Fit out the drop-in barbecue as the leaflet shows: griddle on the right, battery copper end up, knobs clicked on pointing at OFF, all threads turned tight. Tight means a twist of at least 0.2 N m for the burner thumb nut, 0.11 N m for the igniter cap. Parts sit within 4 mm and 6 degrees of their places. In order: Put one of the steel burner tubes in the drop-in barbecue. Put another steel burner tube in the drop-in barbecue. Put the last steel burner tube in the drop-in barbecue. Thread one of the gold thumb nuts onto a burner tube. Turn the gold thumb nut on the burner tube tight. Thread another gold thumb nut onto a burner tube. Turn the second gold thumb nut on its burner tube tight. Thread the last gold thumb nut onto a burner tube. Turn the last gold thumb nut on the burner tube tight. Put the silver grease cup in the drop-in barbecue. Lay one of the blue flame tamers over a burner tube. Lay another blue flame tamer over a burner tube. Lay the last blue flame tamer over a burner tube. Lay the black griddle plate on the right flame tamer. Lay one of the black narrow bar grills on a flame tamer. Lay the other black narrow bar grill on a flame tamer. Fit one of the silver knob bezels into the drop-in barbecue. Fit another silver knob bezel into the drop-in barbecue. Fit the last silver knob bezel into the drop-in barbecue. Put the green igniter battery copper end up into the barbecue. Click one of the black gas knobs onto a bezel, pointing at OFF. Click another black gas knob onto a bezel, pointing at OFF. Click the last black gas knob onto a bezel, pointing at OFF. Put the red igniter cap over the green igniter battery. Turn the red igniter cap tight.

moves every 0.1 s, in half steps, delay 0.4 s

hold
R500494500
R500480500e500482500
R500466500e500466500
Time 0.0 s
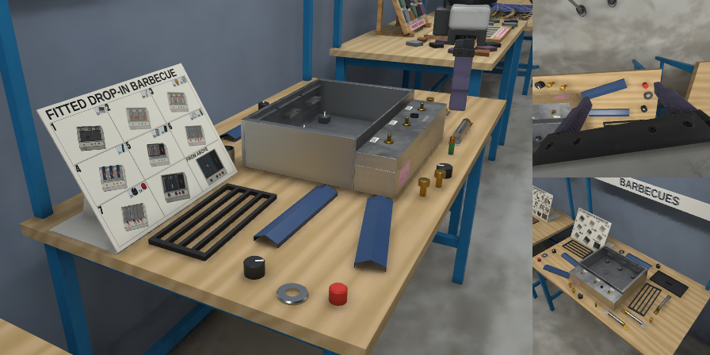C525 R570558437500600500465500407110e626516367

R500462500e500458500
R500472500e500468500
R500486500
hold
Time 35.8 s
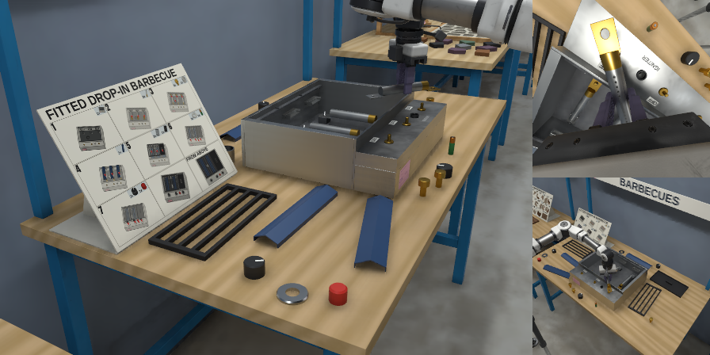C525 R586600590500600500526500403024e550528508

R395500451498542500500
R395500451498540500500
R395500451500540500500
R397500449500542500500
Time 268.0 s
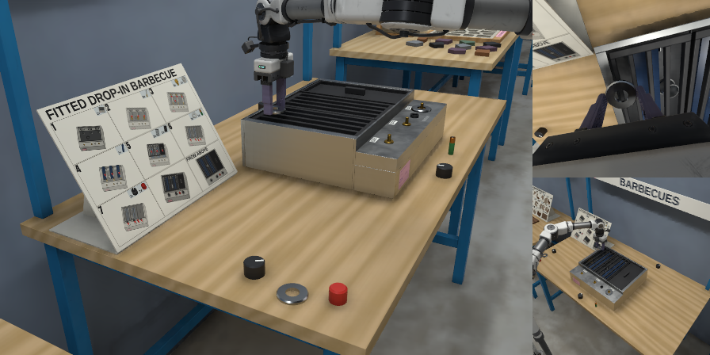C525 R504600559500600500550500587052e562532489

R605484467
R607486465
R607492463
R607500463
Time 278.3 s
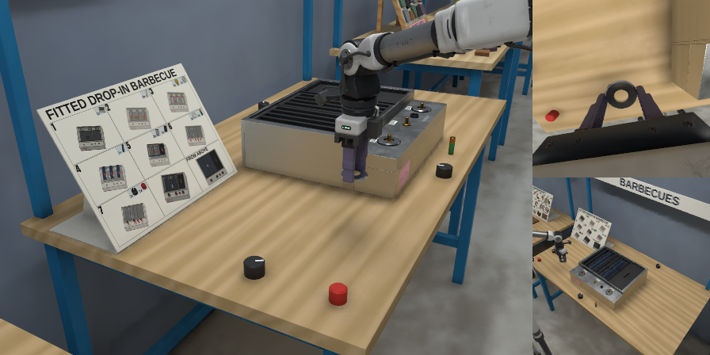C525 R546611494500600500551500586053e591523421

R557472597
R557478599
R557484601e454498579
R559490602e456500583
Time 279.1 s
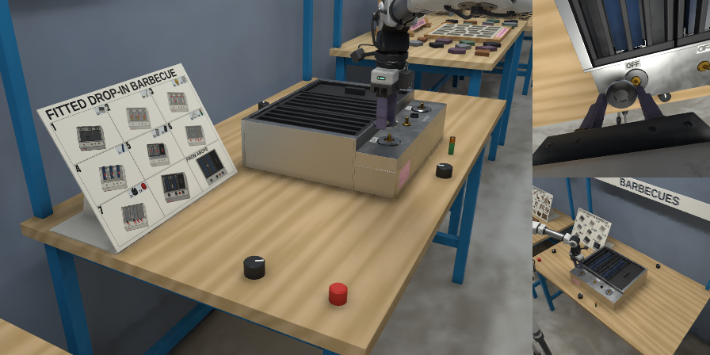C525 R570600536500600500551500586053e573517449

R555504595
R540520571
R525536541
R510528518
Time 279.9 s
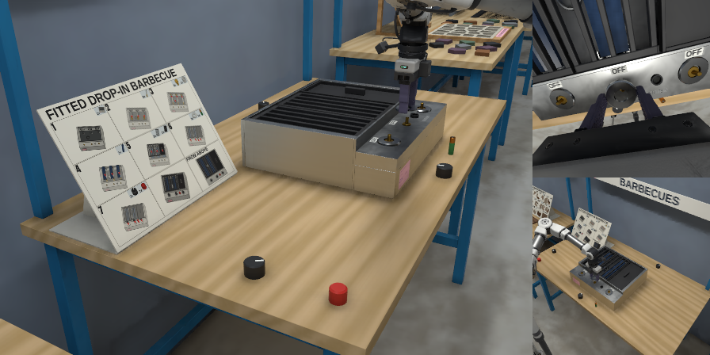C525 R588605568500600500551500586053e564521484

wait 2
R502512498
R504526498
R504534498
R502534498500500502500
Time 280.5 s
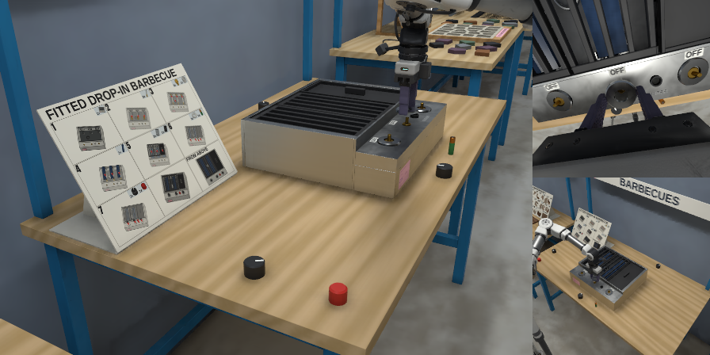C525 R588605568500600500551500586053e564521484

R500528500
R500520500
R500510500
hold
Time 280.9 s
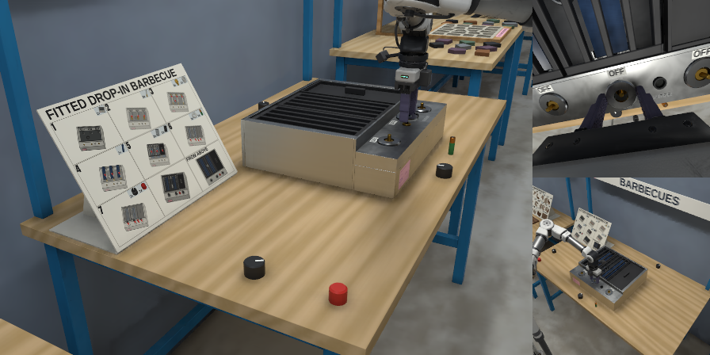C525 R588611567499600500551500586053e563524485

hold
R500502500500500500510
hold
hold
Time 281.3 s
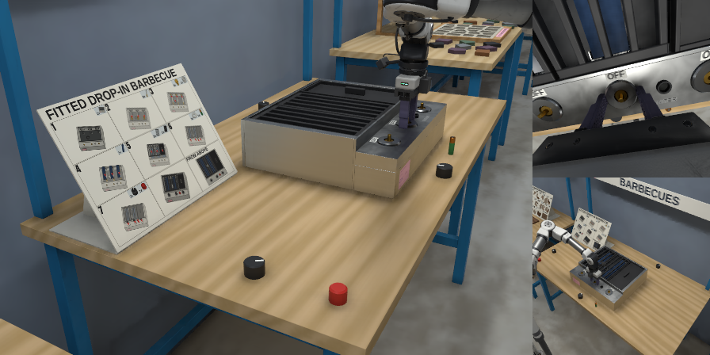C525 R588614567499600500551500586053e563525486

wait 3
R498488500
R498462500
R520444505500500500492
R554442515
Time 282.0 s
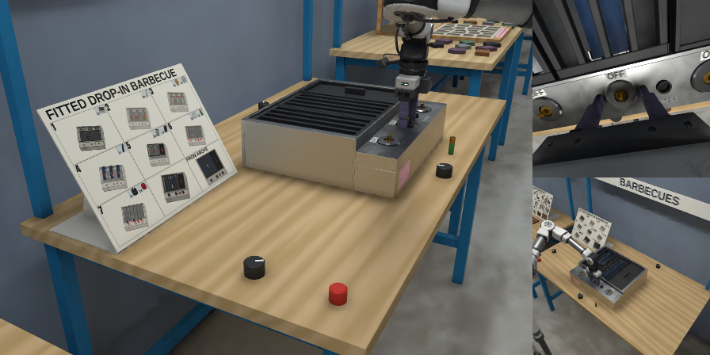C525 R588614567499600500551500586062e563525486

R587458526500500500483
R603482531
R605512531500500498480
R601542527
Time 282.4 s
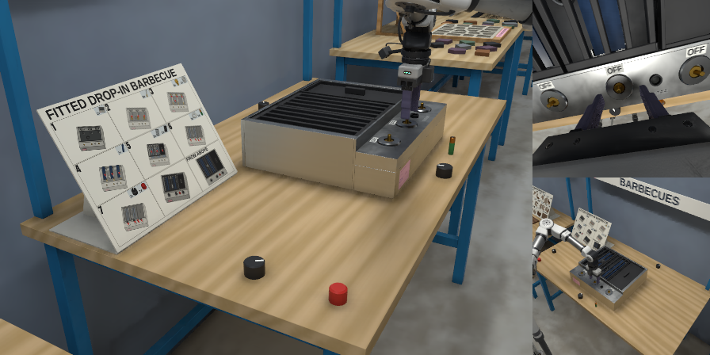C525 R591606568499600500551500586063e564521485

R581558524500500498497
R554558515500500500500
R528542507
R512520502
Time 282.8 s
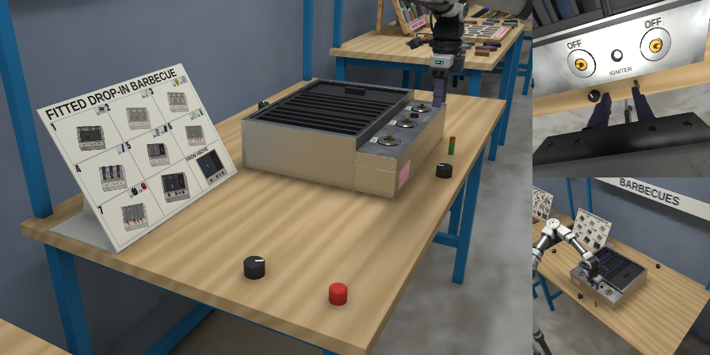C525 R612604574499600500551500586037e566518499

hold
hold
hold
hold
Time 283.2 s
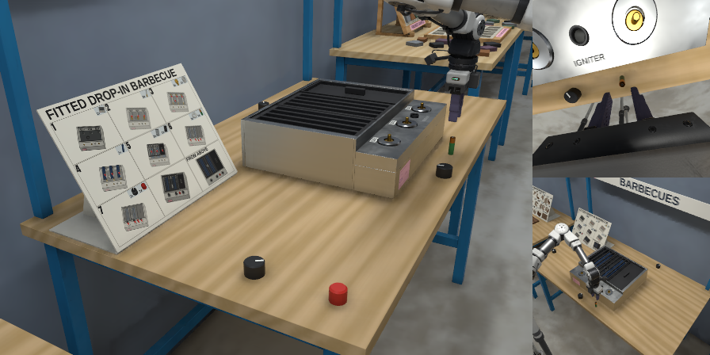C525 R622615577499600500551500586034e567525512

R500518500
R502538500
R502552500
R502556500
R500548500
R500534500
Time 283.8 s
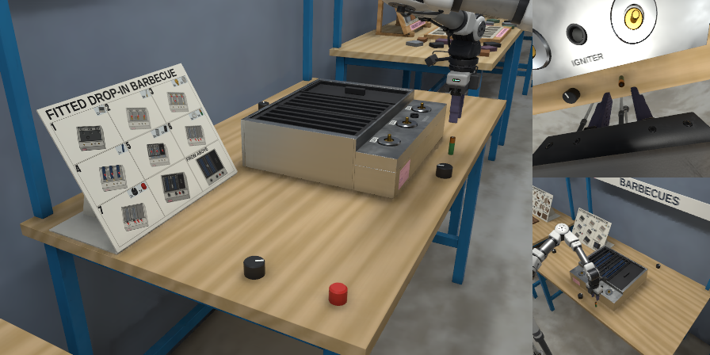C525 R622616577499600500551500586034e567525513

R500518500
hold
hold
R500498500500500500466
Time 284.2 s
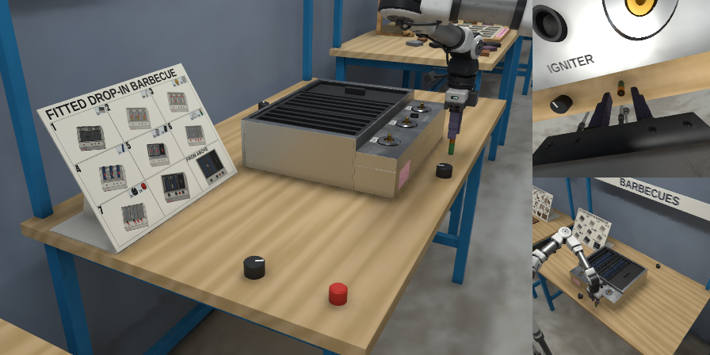C525 R622627577500600500551500586034e567533516

hold
hold
hold
hold
hold
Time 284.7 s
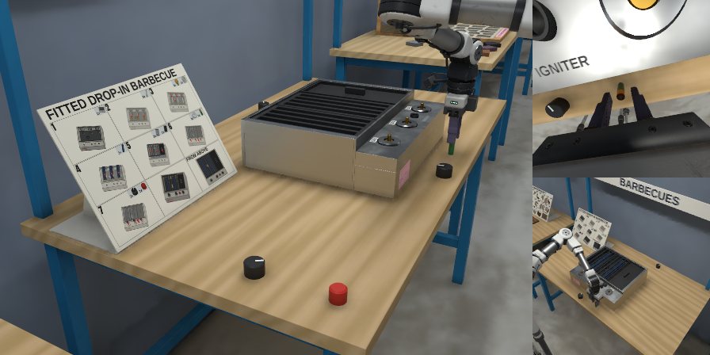C525 R623629577500600500551500586034e567533516

hold
hold
R498476500
R496450500
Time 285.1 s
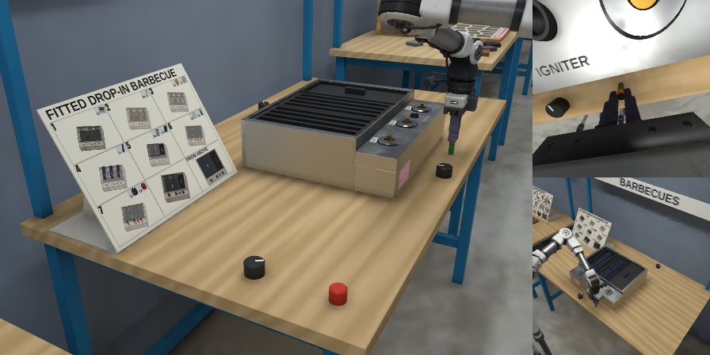C525 R623629577500600500551500586012e567533516

R486422502
R476404505
R468394507
R464394509
R458398511e501458460
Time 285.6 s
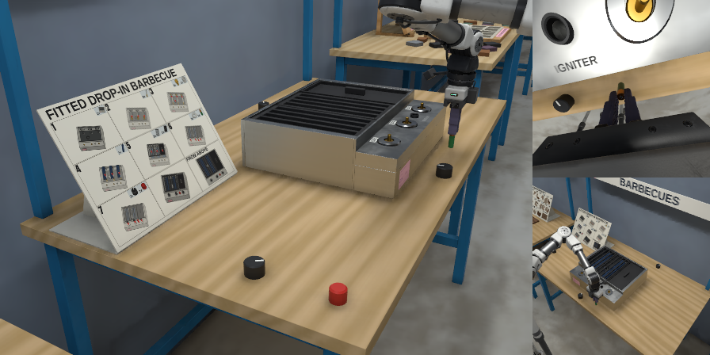C525 R621619577499600501551500586012e567527513

R446408511
R424450516
R410496518
R432532516
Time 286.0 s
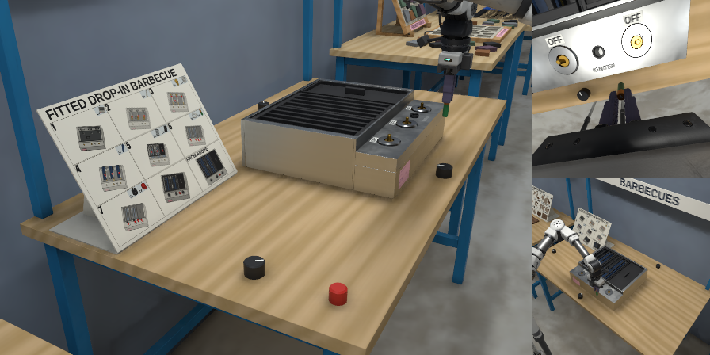C525 R614597579499600501551500586012e567516505

R464542509
R488530502
R498512500
hold
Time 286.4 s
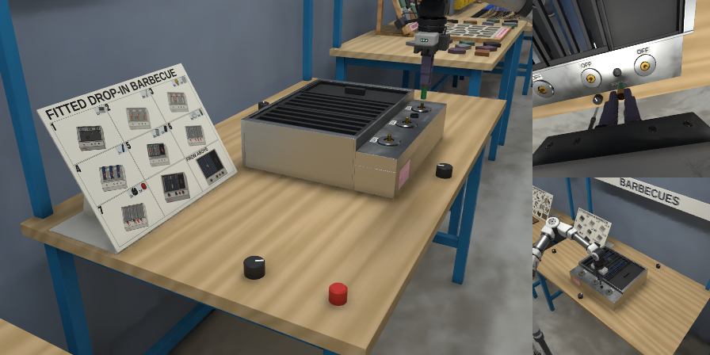C525 R598593582500600500551500586012e566517499

hold
hold
hold
hold
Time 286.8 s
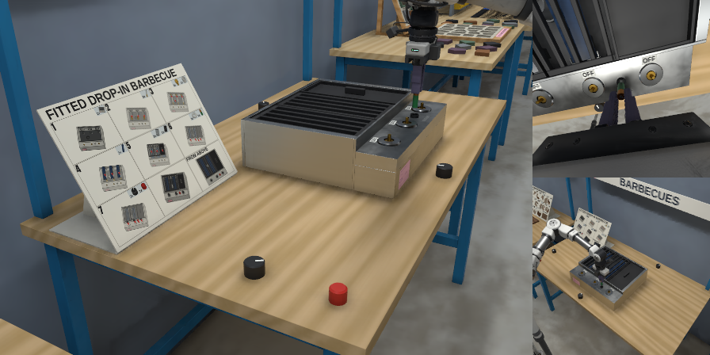C525 R597597583500600500551500586012e566519500

R500514500
R502528500
R502536498
R500536498
R500534500
R500534500
R500534500
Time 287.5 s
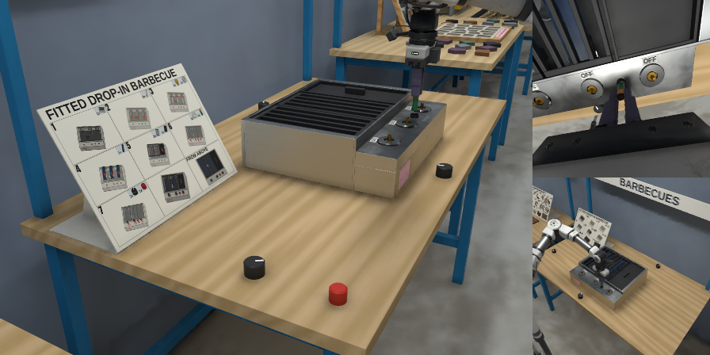C525 R597601583500600500551500586012e565521501

R502532500
R500520500
hold
hold
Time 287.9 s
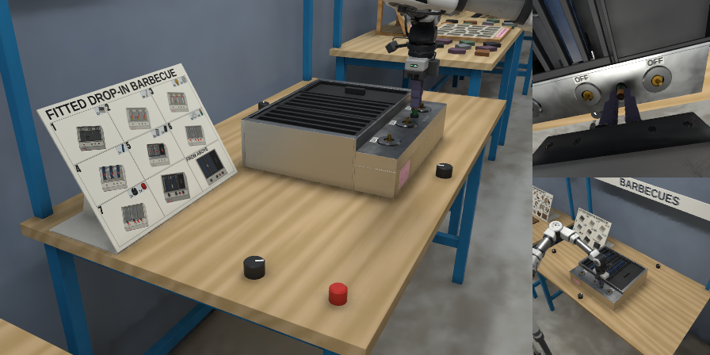C525 R597608582500600500551500586012e565525502

hold
hold
R500502500498500500512
hold
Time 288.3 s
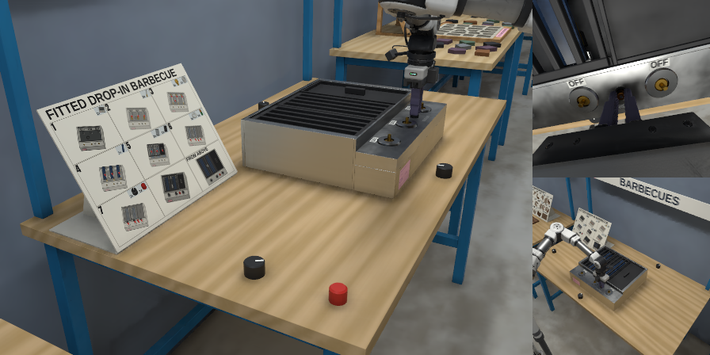C525 R597612582500600500551500586012e565526502

hold
hold
hold
hold
R500496500
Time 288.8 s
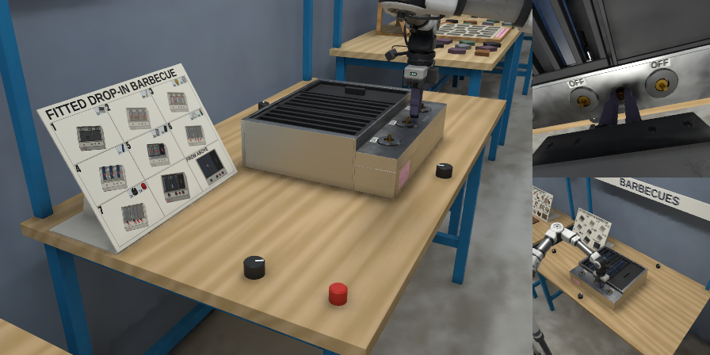C525 R597612582500600500551501586025e565526503

R500476500
R502456494500502500508
R509450464502516500500
R518458429500534500517
R522472407500544500500
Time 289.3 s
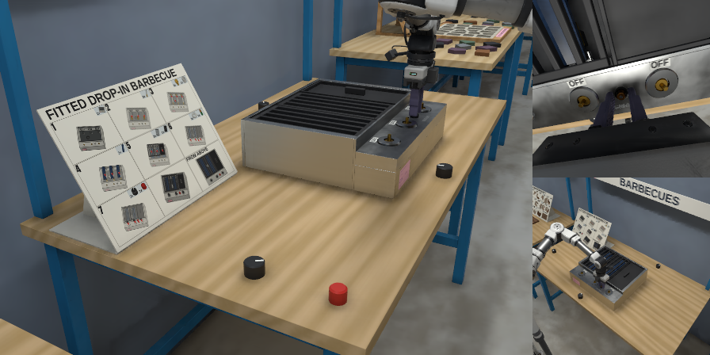C525 R597610582500600499551501586025e565525502

R525488401500546500511
R523518403500544500500
R522546411498542498506
R520566419498538498500
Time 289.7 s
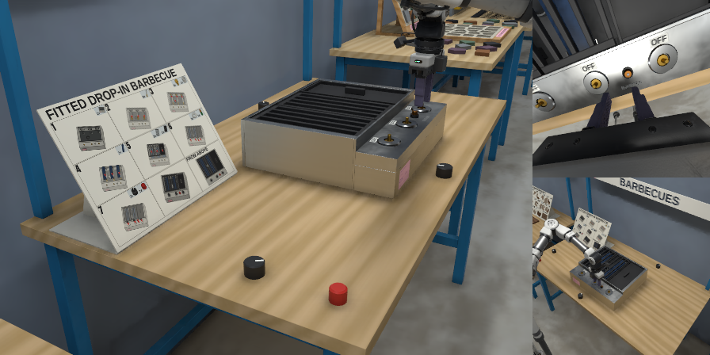C525 R600602573499600500564500577042e565520495

R518572429500532500500e497538458
R515566450500524500500
R509552470500514500500
R504530486
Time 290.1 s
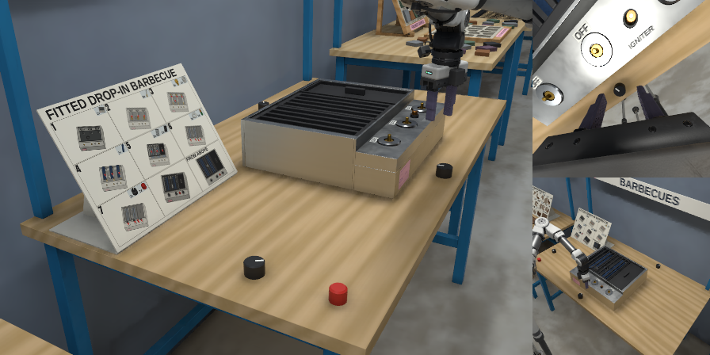C525 R605609551500600500586500551054e564521476

R502510496500502500503
hold
R500500500
hold
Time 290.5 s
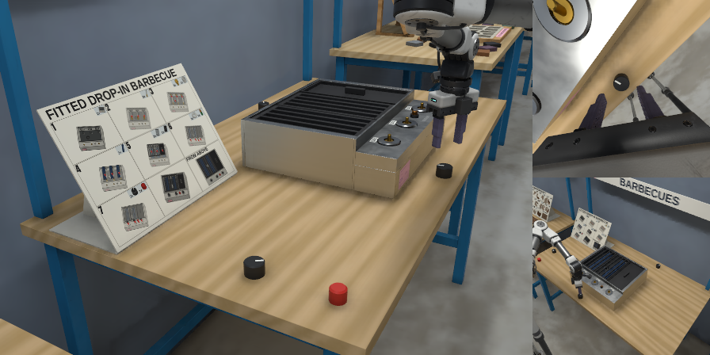C525 R607620543500600500592500540054e564527472

hold
hold
hold
hold
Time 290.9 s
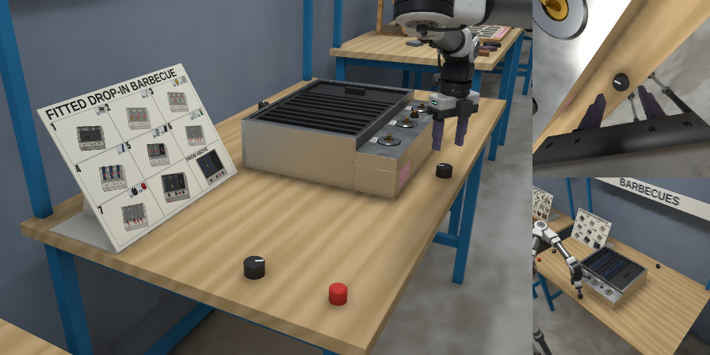C525 R607620543500600500592500539057e564527472

R500522500
R500546500
R500562500
R500566500498500500500
R500556500
R502540500
R500520498
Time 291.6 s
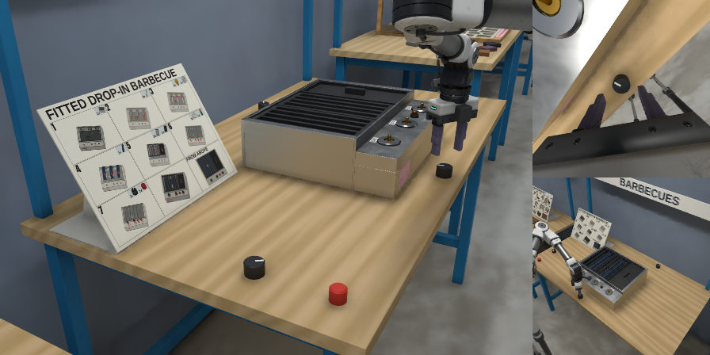C525 R607627543500600500592500540057e563532474

hold
R500500500
R500500500500500500460
R500500500500500500460
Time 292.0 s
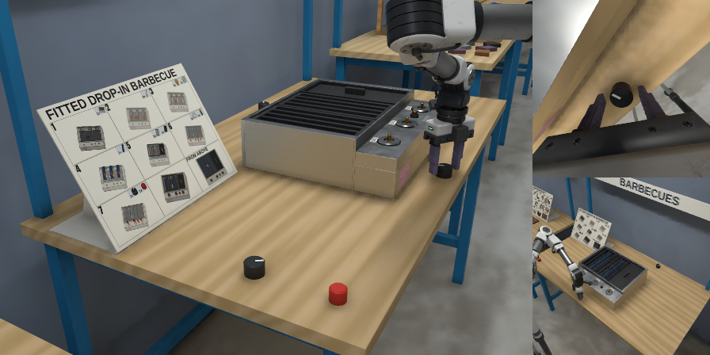C525 R607637543500600499592500540057e562538476

R500500500500500500460
hold
hold
R500500500500500500460
R500500500500500500490
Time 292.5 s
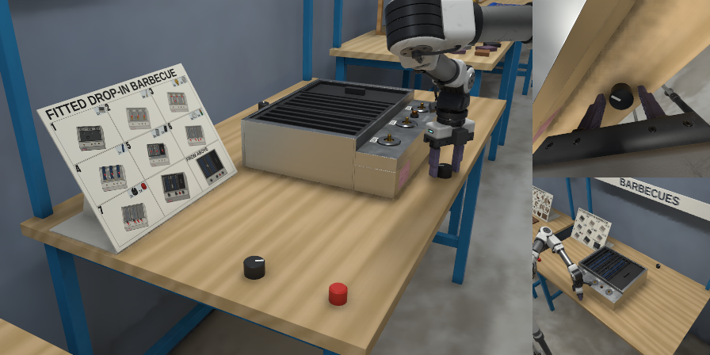C525 R607637543500600499592500540057e562539476

R500500500500500500490
R500500500500500500490
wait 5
R500476500
R496448504
R488420514500502500500
R481404525500506500500
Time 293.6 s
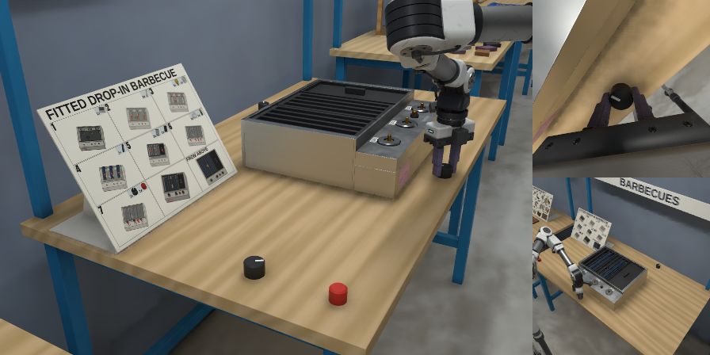C525 R607637543500600499592500540036e562539476

R477396531500508500500
R473394533500506500500
R469398539500508498500
R461410547500510498500
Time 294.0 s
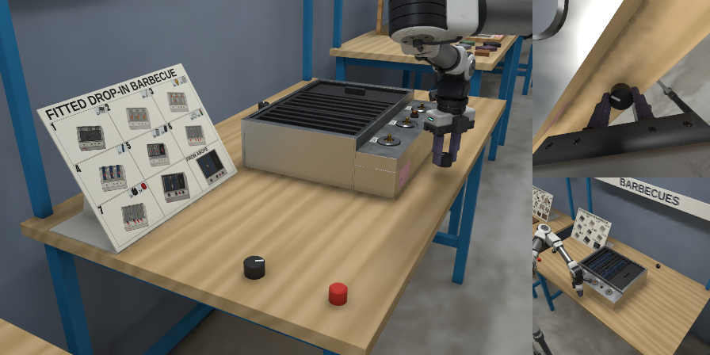C525 R606625545500600499592500539036e563528474

R448448563498514500500
R440486576498516500500
R450518565498514500500
R467528543500510502500
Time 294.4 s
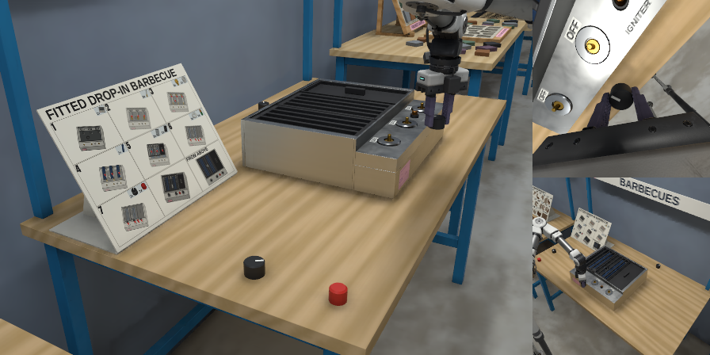C525 R600604553500600500594500533036e566517474

R484520518
hold
hold
R500500500
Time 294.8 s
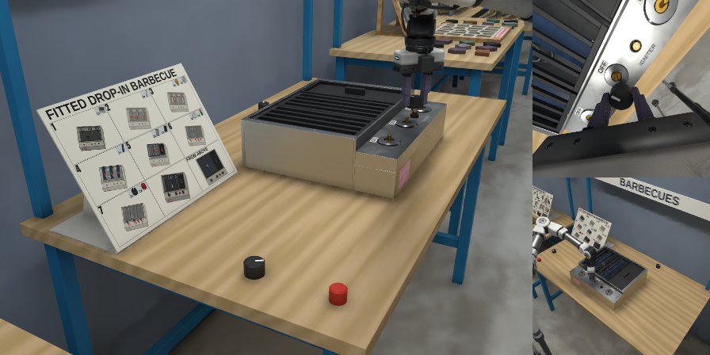C525 R590601565501600498597500525036e564519482

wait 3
R502514500502502498500
R502528502502504498500
R502530500
R500524500
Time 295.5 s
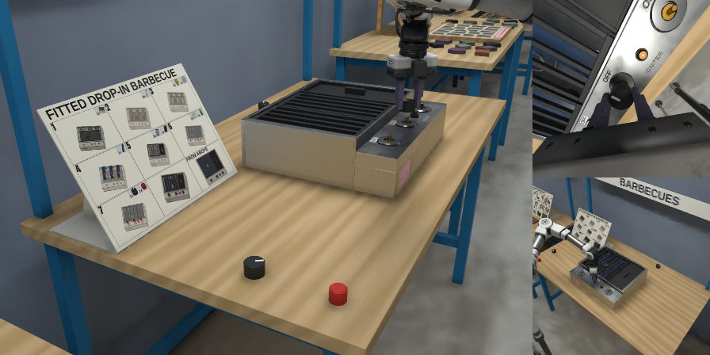C525 R588603567499600499597501522036e564520484

R500522500
R500520500
R500514500
hold
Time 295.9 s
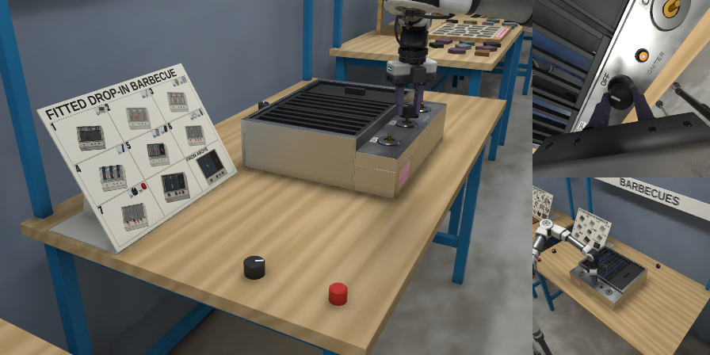C525 R588608567500600499598500521036e563524485

hold
R500510500
R500514500
R500520500
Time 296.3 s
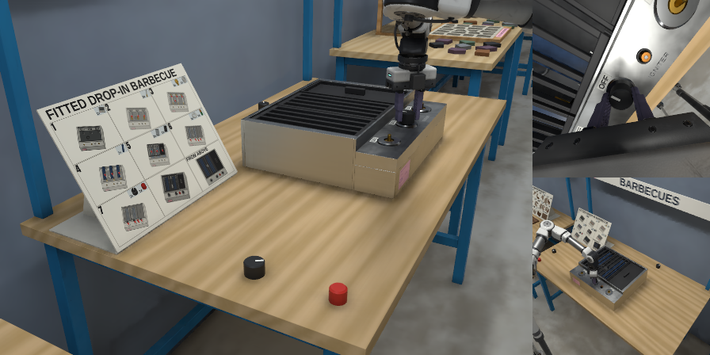C525 R588611567500600500598500521036e563525485

R500524500
hold
hold
hold
R500516500
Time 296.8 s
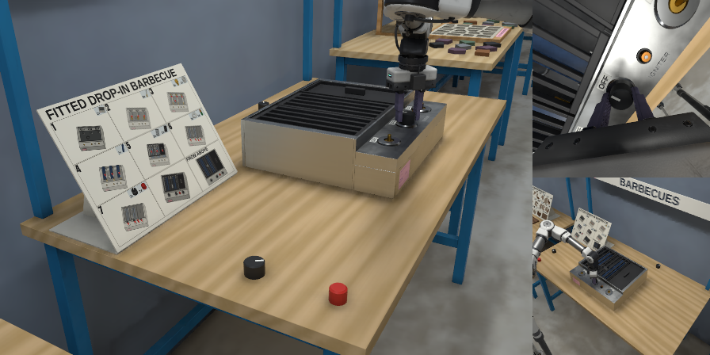C525 R588611567500600500598500521036e563525485

R500508500
R500502500
R500496502
R500494502
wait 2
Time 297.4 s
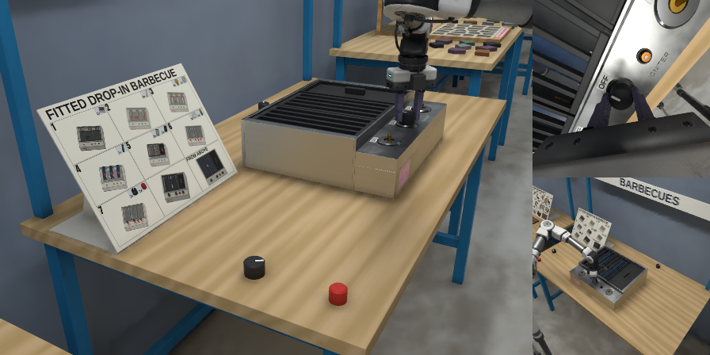C525 R588611567500600500598500521036e563525485

R500498502
R500500502500500500512
hold
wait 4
R500496498
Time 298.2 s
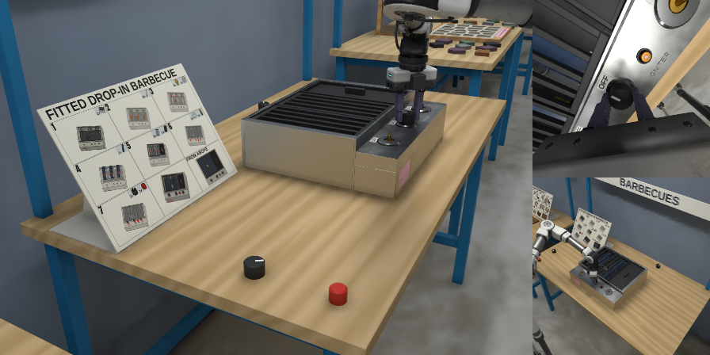C525 R588611567500600500598500521042e563525485

R498478496
R492458490500504500500
R471458463500514500500
R446468433500522500500
R434480414500528500500e515494394
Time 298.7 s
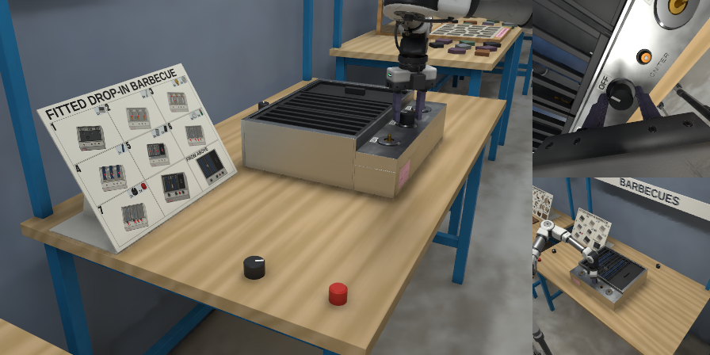C525 R588610567500600499598500521048e563524485

R430484412500530500500e519502393
R430486412500530500500
R430486412500530500503
R430488410498530500500
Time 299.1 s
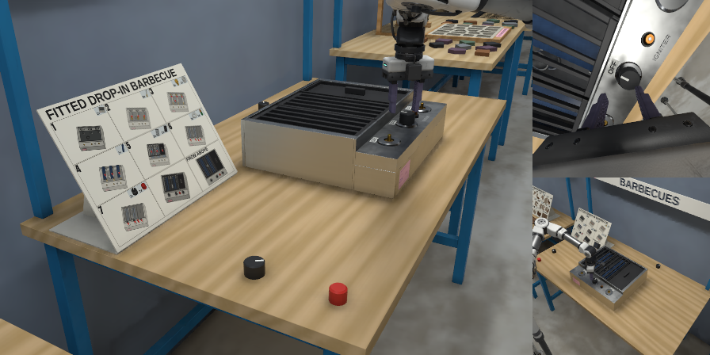C525 R581602558500600500600500510048e566520469

R430488410498530500500
R430488412500532500500
R430488412500532500500
R432492410500530500500
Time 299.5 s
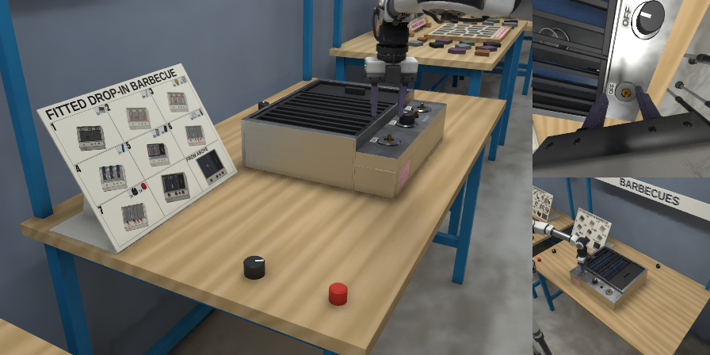C525 R566599539500600500599500487048e572520449

R432494410500530500500
R430498410500530500500
R430500410498532502500
R430508410498532502500
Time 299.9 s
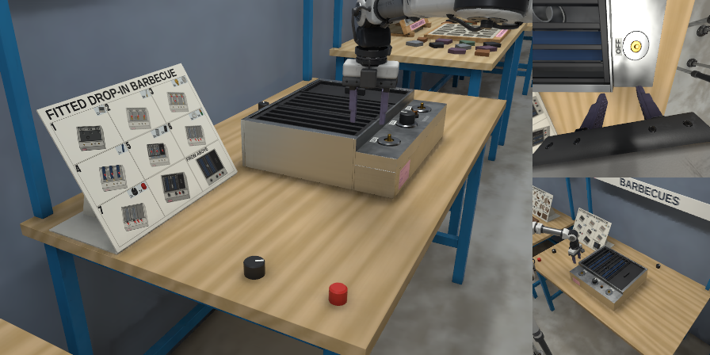C525 R551597520500600500594500465051e580521434

R432514412500530500503
R432522414500530500500
R432528414498530500500
R434534414498530500500
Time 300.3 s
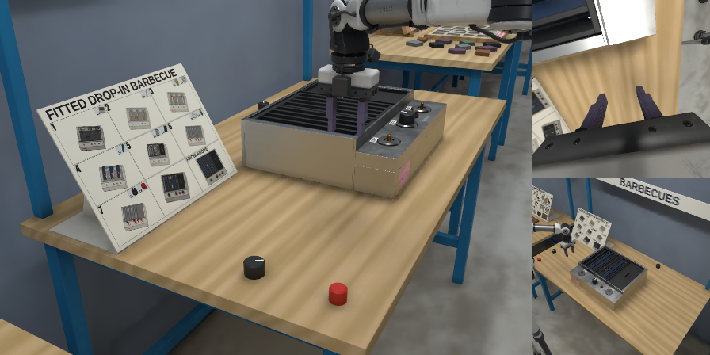C525 R537596501500600500584500445051e586524425

R434536416500530502500
R434538416500528502500
R436538416500528500500
R436540418500530500500
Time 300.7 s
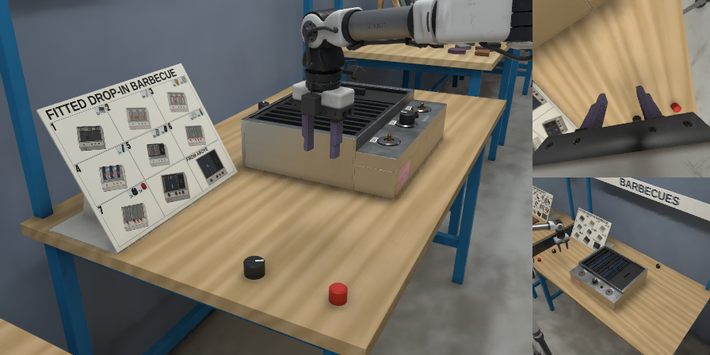C525 R522601483501600500570500428054e588530422

R434540418498530502500
R434538418498530502500
R438538422500528500500
R452540439500520500500
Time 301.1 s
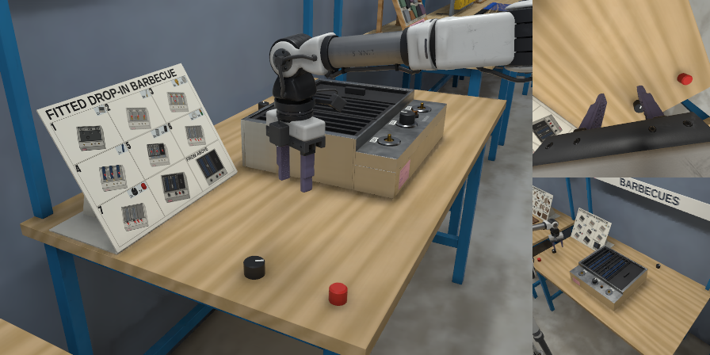C525 R509609465501600501553500415054e587537423

R469538463498514502500
R486524484
R494508496
hold
